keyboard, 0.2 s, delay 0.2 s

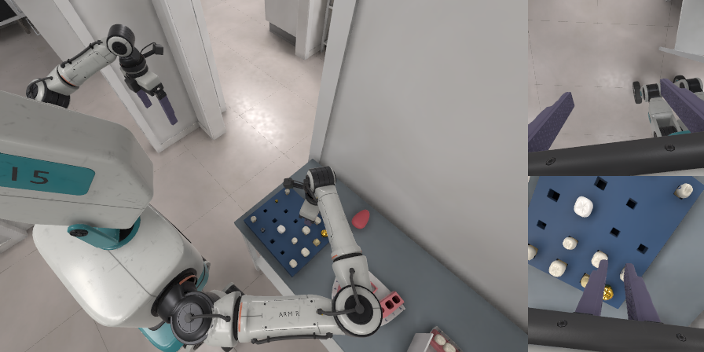R 111 838 331, -1 100 -1, 46 1 89, 24. L -397 641 656, 0 100 0, 79 0 -62, 128. Base. Camera 1786, -5 86 51, 100 5 0

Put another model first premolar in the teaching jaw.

R> a22 f1 w40 e5
